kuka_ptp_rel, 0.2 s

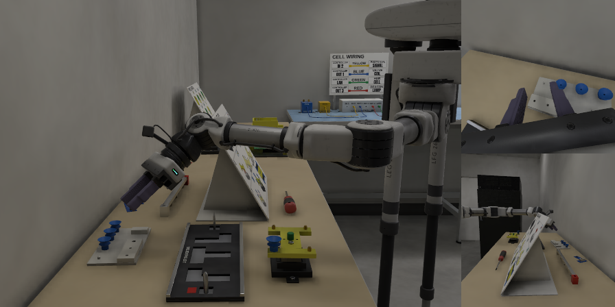R joints -17 89 88 84 137 65 -65, 939 -282 125, 77 -16 -62, -20 -98 0, 41. Torso joints 624. Base. Camera 1382 601 436, -62 -76 -21, -77 64 -2

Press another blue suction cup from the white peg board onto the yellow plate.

PTP_REL {A1 7.23, A2 -0.56, A3 0.25, A4 -9.83, A5 0.27, A6 -2.10, A7 1.09}
